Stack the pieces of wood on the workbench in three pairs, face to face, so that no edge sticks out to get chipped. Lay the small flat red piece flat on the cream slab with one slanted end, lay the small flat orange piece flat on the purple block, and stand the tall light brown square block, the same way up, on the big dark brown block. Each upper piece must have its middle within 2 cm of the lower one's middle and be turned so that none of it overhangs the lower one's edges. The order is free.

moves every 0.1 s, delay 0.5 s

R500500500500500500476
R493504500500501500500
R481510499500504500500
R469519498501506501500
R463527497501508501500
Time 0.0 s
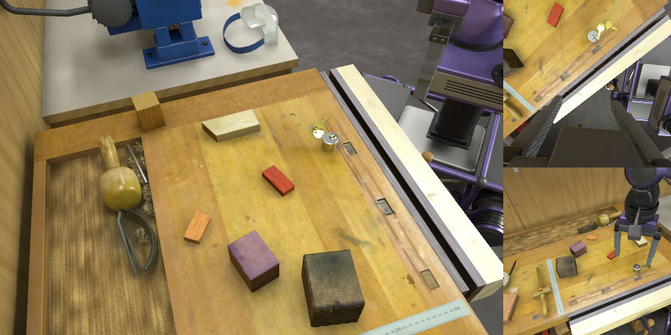C551 R559601377500600500549500587080e603528451

R460533496500509501500
R459536497500509501500
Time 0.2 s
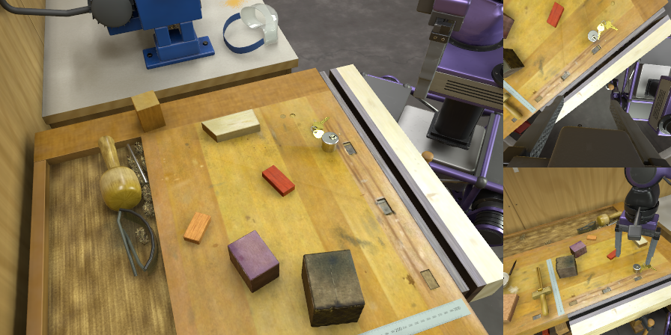C551 R559601377500600500549500587067e603528451

R459537497500509501500
R460538497501510501500
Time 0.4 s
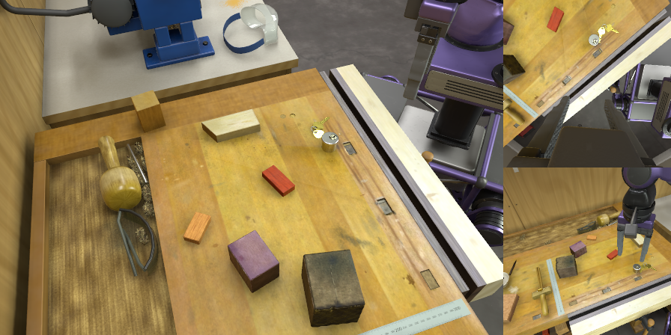C551 R554604377500600501552500585056e601529450

R460538497501510502500
R460537497500509502500
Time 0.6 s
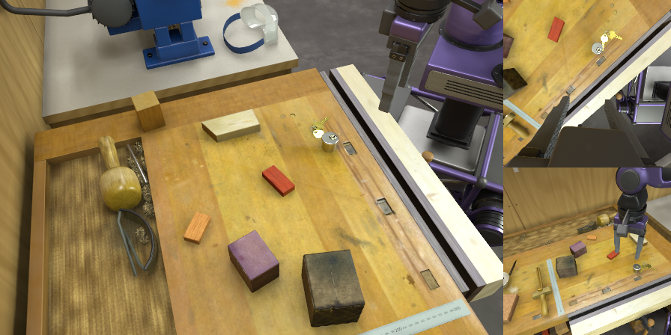C551 R546610376499600502557499582056e596531447

R460536498500509501500
R459535498501509501500
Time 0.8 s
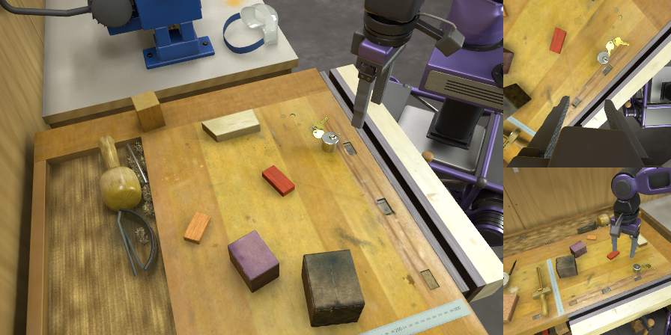C551 R537618375499600502563499578056e591535443

R463529497501508501500
R468520498500507501500
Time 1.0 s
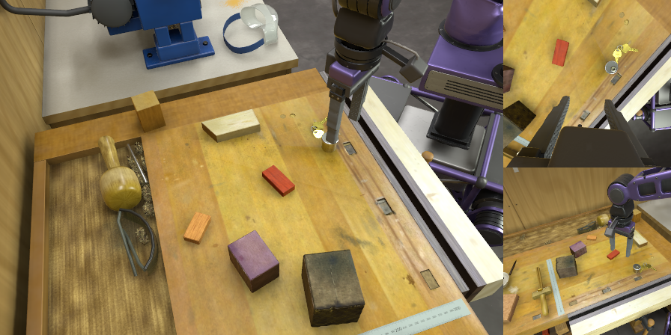C551 R528626375498600503568499573056e585541439

R479511499500504501500
R490505500500502501500
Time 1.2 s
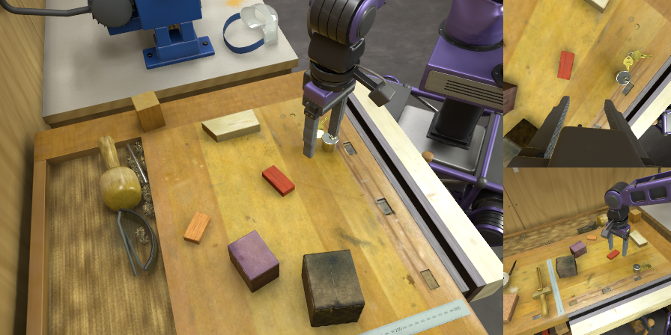C551 R519634374497600503573500568056e579546435

hold
hold
